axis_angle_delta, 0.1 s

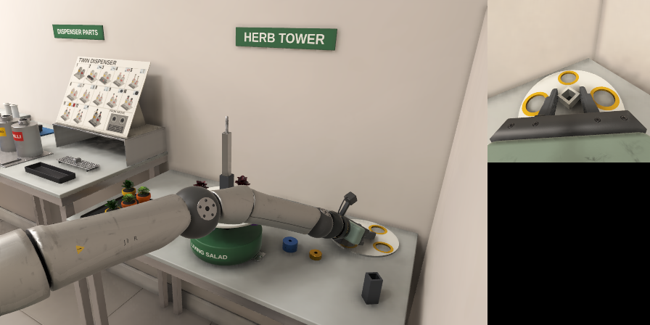R 885 -366 21, 81 -42 -41, -47 -88 -1, 42. Base. Camera -58 -470 560, 82 45 -35, 49 -87 2

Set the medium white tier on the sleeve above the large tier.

position: 0.0 0.0 0.0; rotation: 0.49 -0.09 0.87 0.1; gripper: 3.2
base: 0.0 0.0 0.0
